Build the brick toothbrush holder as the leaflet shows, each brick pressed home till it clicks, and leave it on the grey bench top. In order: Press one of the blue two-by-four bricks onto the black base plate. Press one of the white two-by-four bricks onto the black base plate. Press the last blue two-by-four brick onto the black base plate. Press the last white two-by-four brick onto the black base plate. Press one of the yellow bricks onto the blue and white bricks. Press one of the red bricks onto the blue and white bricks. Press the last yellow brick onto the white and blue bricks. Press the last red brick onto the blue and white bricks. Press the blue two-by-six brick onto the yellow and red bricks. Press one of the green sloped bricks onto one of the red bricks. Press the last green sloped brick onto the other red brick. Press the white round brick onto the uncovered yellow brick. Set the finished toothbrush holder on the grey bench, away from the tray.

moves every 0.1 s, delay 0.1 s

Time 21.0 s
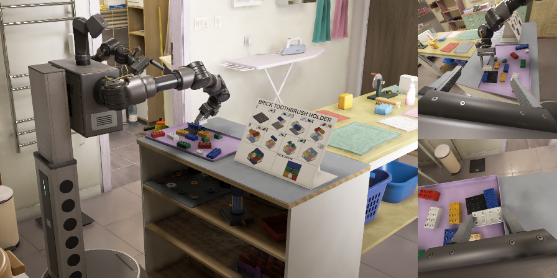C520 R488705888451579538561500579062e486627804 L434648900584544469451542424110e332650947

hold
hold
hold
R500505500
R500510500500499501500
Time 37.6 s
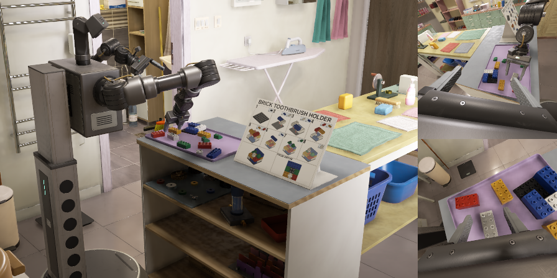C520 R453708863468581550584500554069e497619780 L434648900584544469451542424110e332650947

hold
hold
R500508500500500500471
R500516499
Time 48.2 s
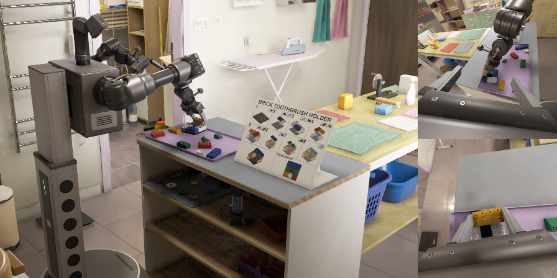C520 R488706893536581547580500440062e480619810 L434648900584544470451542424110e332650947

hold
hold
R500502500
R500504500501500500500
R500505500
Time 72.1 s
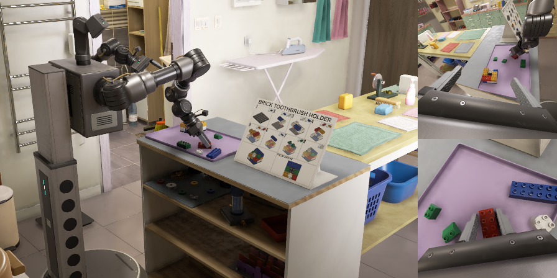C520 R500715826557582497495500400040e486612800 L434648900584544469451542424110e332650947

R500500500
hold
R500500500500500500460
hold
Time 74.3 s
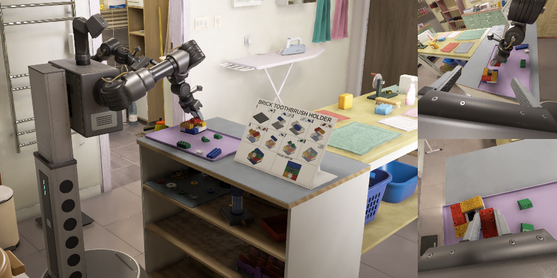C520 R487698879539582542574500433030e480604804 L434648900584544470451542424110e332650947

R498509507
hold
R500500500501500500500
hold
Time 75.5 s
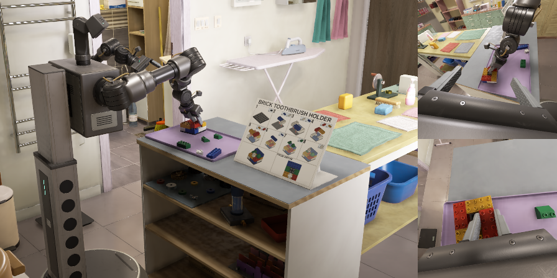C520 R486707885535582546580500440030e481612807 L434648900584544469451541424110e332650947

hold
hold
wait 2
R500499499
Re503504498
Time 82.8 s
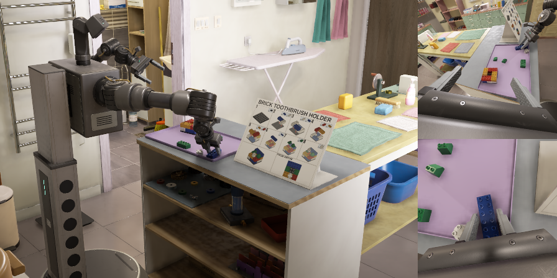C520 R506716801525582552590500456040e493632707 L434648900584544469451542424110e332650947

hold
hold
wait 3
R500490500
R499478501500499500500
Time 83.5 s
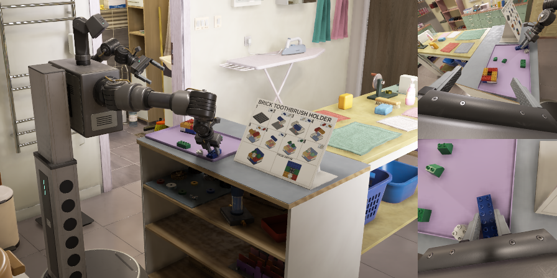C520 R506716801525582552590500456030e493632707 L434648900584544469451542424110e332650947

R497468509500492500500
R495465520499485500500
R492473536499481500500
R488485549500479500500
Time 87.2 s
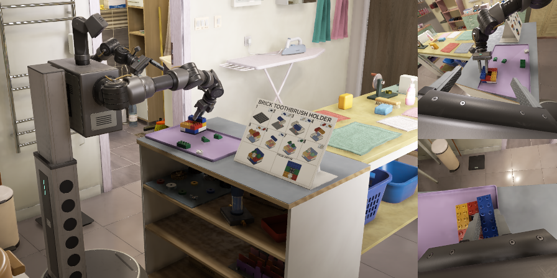C520 R483704896455582535560499580030e478630814 L434648899584544470451542424110e332650947

R500516499
hold
hold
R500511499498500499500
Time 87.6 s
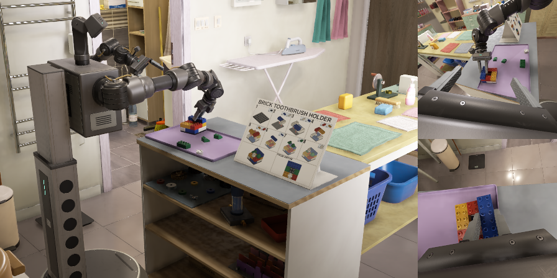C520 R483704896455582535560499580030e477630815 L433648899584544470451542424110e332650947

R500507499499500500500
R500504499
R500501499
R500501499500500501500
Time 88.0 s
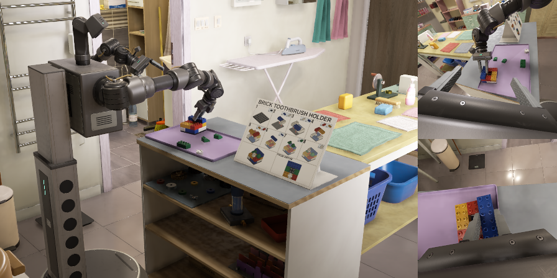C520 R483704896455582535560499580030e478630814 L434648900584544470451542424110e332650947

hold
hold
hold
R499501500499500500510
hold
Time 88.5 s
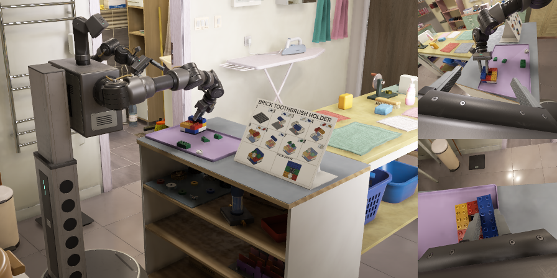C520 R483704896455582535560499580030e478629814 L434648900584544469451542424110e332650947

hold
hold
hold
hold
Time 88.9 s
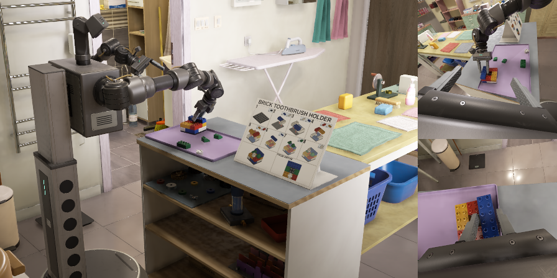C520 R483705896455582534560500580040e478630814 L434648900584544469451541424110e332650947

R500493499
R500482499
R503479490501504500500
R507488472501509500500
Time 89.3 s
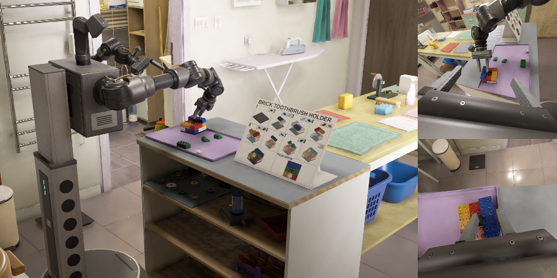C520 R483700896455582535561500579040e478627814 L434648900584544469451541424110e332650947

R513500456500513501500
R515509447500515501500
R515514446501516501500
R514516446501516501500
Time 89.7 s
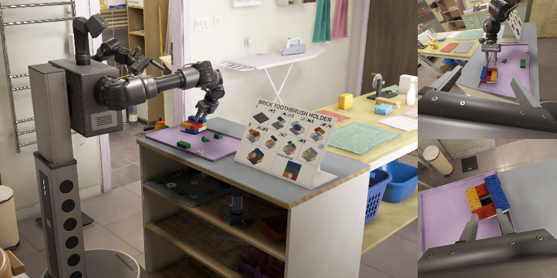C520 R488701877462582543575500566040e493622792 L434648899584544469451542424110e332650947

R512515449500514501500
R511513454500513500500
R510511463500511500500
R508509471500508501500
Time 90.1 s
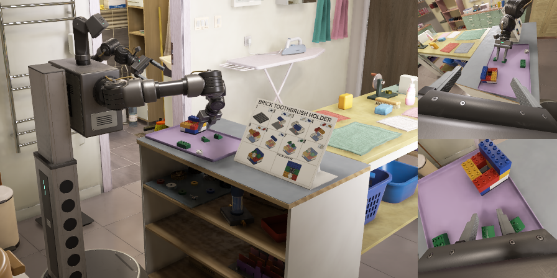C520 R493707857472581551587499549040e502626766 L434648900584544469451542424110e332650947

R505506481500505501500
hold
hold
hold
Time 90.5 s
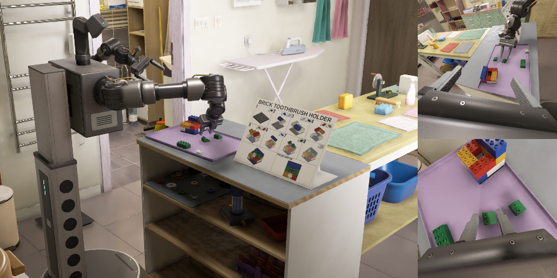C520 R495709851474581553590500544040e503628756 L434648899584544469451542424110e332650947

R500500500
R500502500
R500511499
R500520500
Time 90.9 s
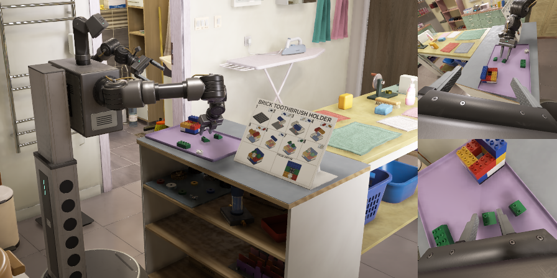C520 R495709851474581553590500544040e503628756 L434648900584544469451542424110e332650947

R500521500
R501516500
R501508499
hold
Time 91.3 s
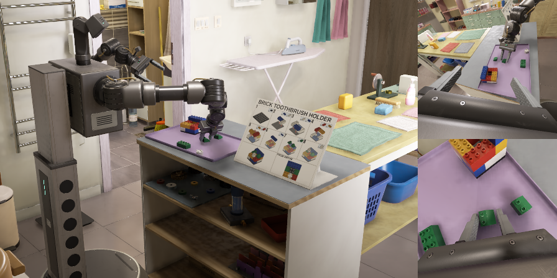C520 R495717851474581553590500544040e503633757 L434648900584544469451542424110e332650947

hold
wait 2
R500500500500500500460
hold
hold
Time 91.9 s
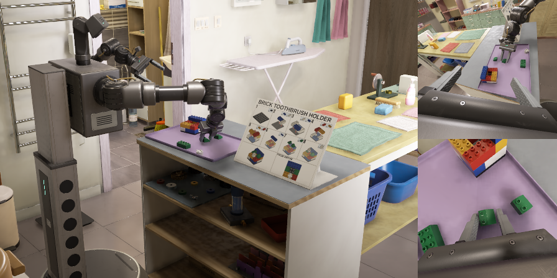C520 R495717851474581553590500544040e503633757 L434648900584544469451542424110e332650947

hold
hold
hold
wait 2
R500490500500502500500
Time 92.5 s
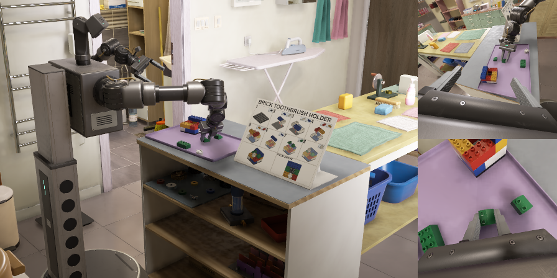C520 R495717851474581553590500544031e503633757 L434648900584544469451542424110e332650947

R499481501500505500500
R498472506500513500500
R496470512500521500500
R494472522500527500500e498484511
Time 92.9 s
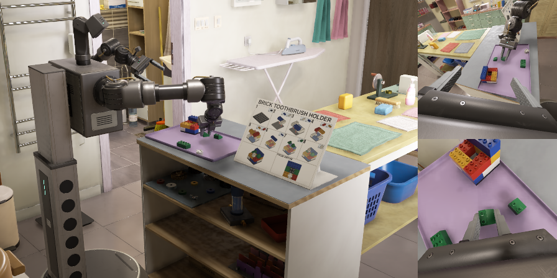C520 R495709852481581556595500532031e503630755 L434648900584544469451542424110e332650947

R491478531500530500500
R490483538500531499500
R490486539500531499500
R490488539500531500500
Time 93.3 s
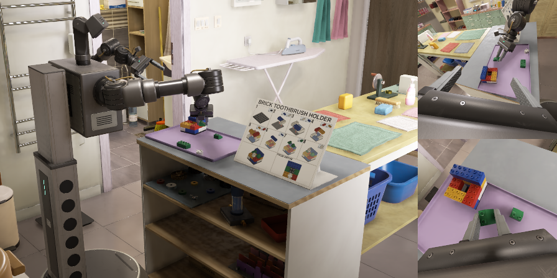C520 R491700865506581558599500490031e502624765 L434648900584544470451542424110e332650947

R489489539500530500500
R490492535500527500500
R492495529500524500500
R495502519500517500500
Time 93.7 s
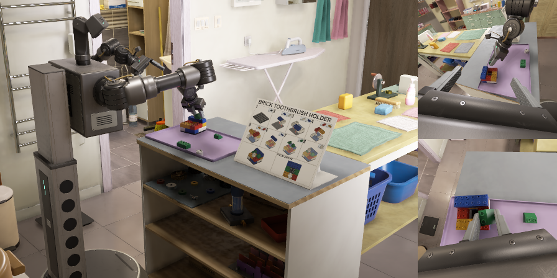C520 R487696881529581551587500451031e493620789 L434648900584544470451542424110e332650947

R497507510500511500500
R499507503
hold
hold
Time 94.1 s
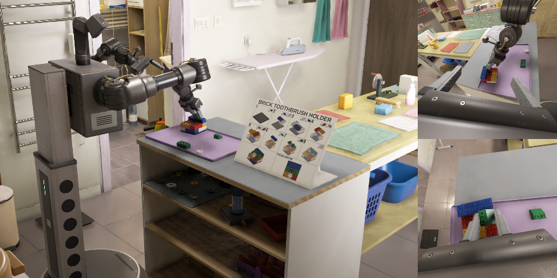C520 R486698885536581547580500440031e487621801 L434648900584544469451542424110e332650947

hold
R500500500
R500503500e499498501
R501508500
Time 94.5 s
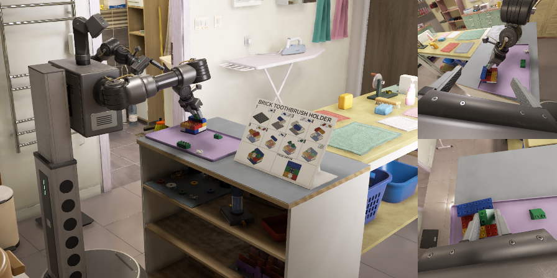C520 R486698885535581547580500440031e487621801 L434648900584544469451542424110e332650947

R501511500
R501513501
R500511501
R500508500
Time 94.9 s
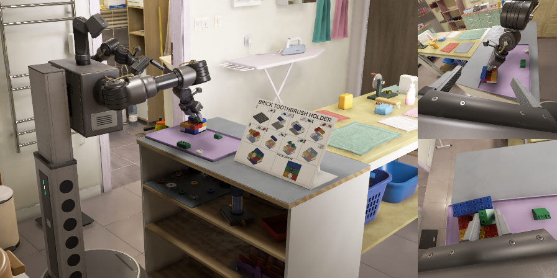C520 R487703885535581547580500440031e487623801 L434648900584544469451542424110e332650947

R500504500
hold
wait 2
R500503500
R500507499
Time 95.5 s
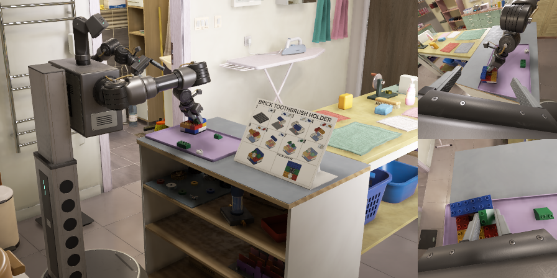C520 R487705885535581547580500440031e487624801 L434648900584544469451542424110e332650947

R500509499
R500510499498500501500
R500510499
R500511499498500502500
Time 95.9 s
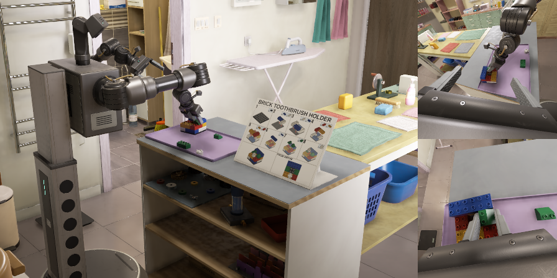C520 R487706885536581547580500440031e487626802 L434648899584544470451542424110e332650947

hold
hold
R500508499
R500505499499500501500
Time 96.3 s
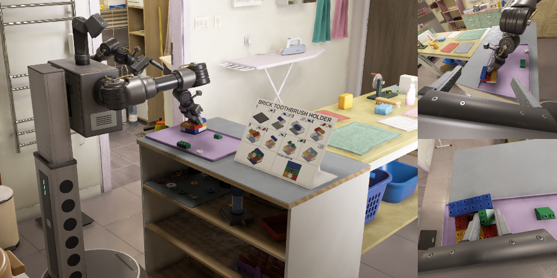C520 R487706885536581547580500440031e487626802 L434648899584544470451542424110e332650947

R500503499
R500501499500500501500
hold
hold
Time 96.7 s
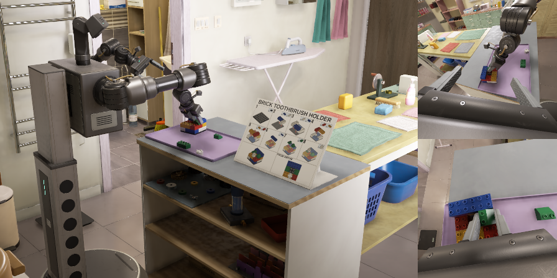C520 R487706885536581547580500440031e487626802 L434648900584544469451542424110e332650947

R500501500500500500510
hold
hold
hold
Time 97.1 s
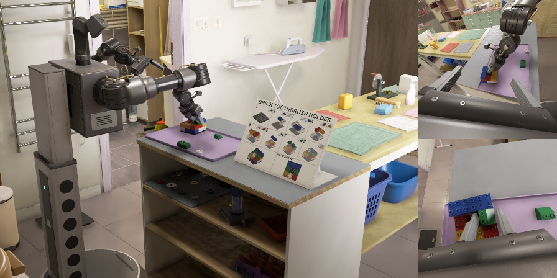C520 R487706885536581547580500440041e487626802 L434648900584544469451542424110e332650947

R500497499
R500487499
R500476499500502500500
R503473497499511501500
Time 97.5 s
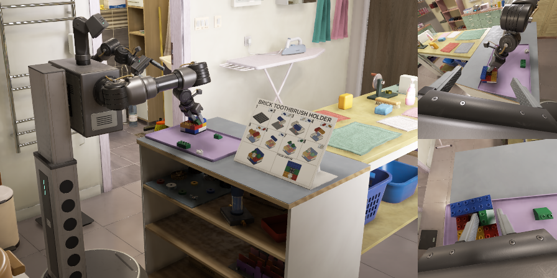C520 R487703885536581547580500440041e488624801 L434648900584544469451542424110e332650947

R507476493497521502500
R512486488497528503500e480480521
R518495483497532504500e478478521
R521502479497533504500e477478520
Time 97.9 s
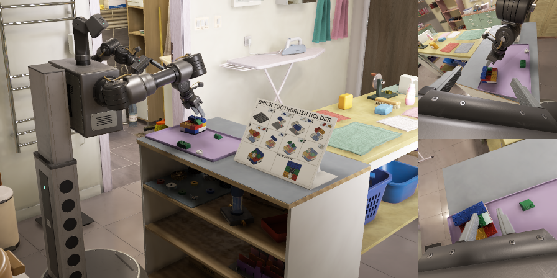C520 R490695881545583532558500418041e483617806 L434648900584544469451542424110e332650947

R522505478498533504500e480486518
R522508479498533505500e483495516
R521509479499533505500e487502514
R521509479499533505500e489506513
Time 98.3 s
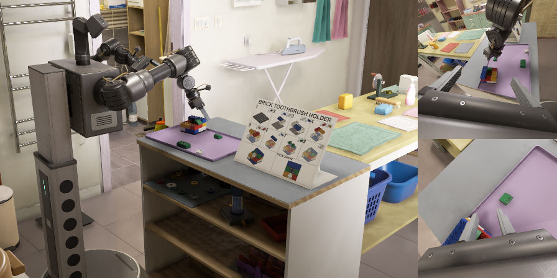C520 R499697872548587507513500401041e475611813 L434648900584544470451542424110e332650947

R520509479500533505500e490508513
R520511480501533504500e491512512
R519513482501532504500
R515515485501529504500
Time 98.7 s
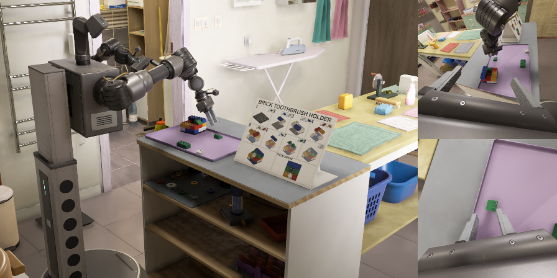C520 R508702864540590486466500406041e471614818 L434648900584544470451542424110e332650947

R510517490502525503500
R506516494502520502500
R503513497501514502500
R501507499501508501500
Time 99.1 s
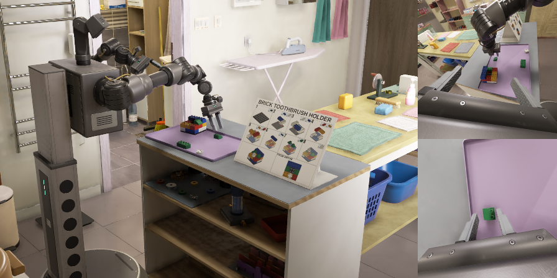C520 R512708860529593476436500423041e468625823 L434648900584544470451542424110e332650947

hold
hold
hold
R501510499
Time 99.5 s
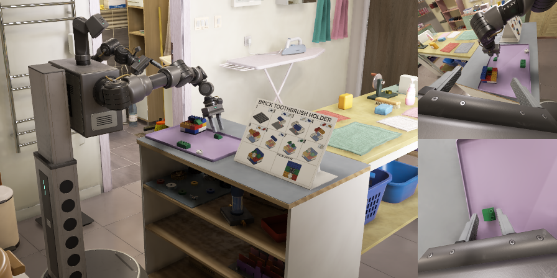C520 R512709860528593475433500426041e466629825 L434648900584544469451542424110e332650947

R501520498499499500500
R501522498
R500515500
R500508500
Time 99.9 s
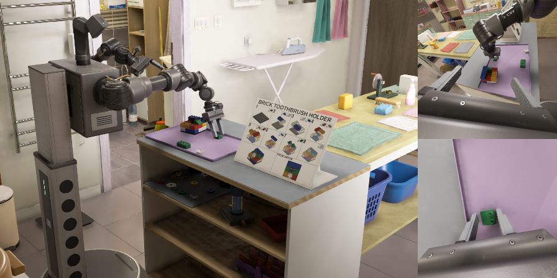C520 R512716859528593475433500425041e466633825 L434649900584544469451541424110e332650947

hold
hold
hold
R500500500500500499460
hold
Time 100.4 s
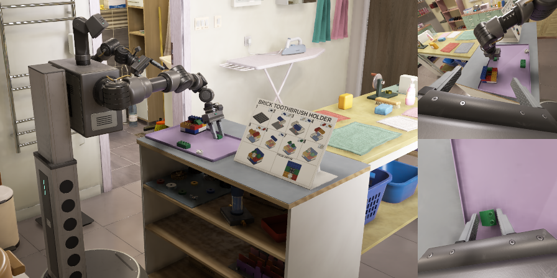C520 R512718859528593475434500425041e465635826 L434648900584544469451542424110e332650947

hold
R500499500
hold
hold
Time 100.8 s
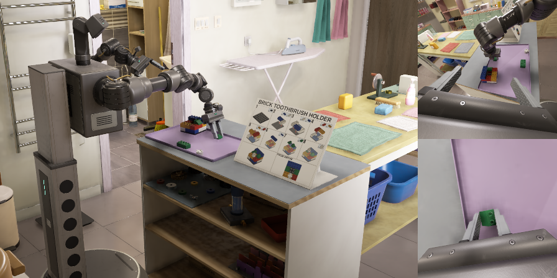C520 R512717860529592475434500425031e465635826 L434648900584544469451542424110e332650947

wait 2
R500490500500498500500e504486497
R499480500500495500500
R497470502500486501500
R493466505500477501500
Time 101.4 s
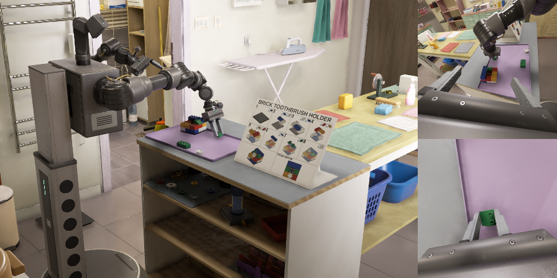C520 R512714860530592476436500423031e467630824 L434649900584544469451541424110e332650947

R485466512500471500500
R477471519500468500500
R471480525500467500500
R468487528500467500500
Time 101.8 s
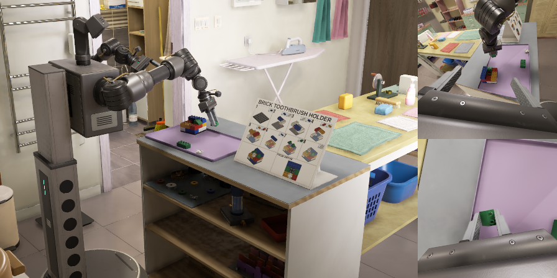C520 R507700864537592488470500405031e471613817 L434648899584544469451542424110e332650947

R467491529500467500500
R467492529500467501500e490482502
R466491529500467501500e490484502
R466491528500468500500e491487502
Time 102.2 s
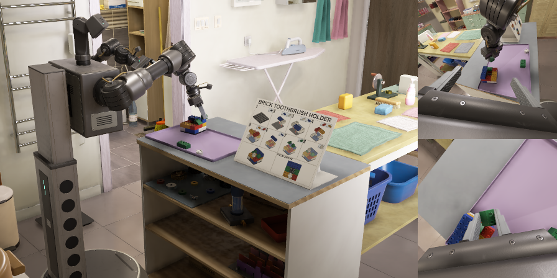C520 R493696877538592506517500402031e468605817 L434648900584544469451541424110e332650947

R467493529500468500500
R468495529500468500500
R473503524501471501500
R479510518501476501500
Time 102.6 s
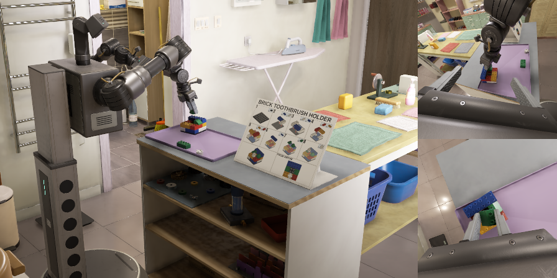C520 R479693889531592522560499420031e464601819 L434648900584544469451542424110e332650947

R488515510500483500500
R495515504500489500500
R499509501
R500503500500498500500
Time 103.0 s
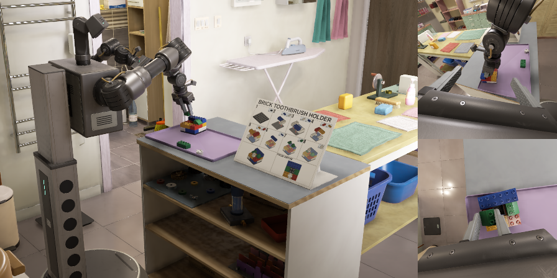C520 R473698894524592530579499439031e465604819 L434648900584544469451542424110e332650947

hold
hold
hold
R501505500
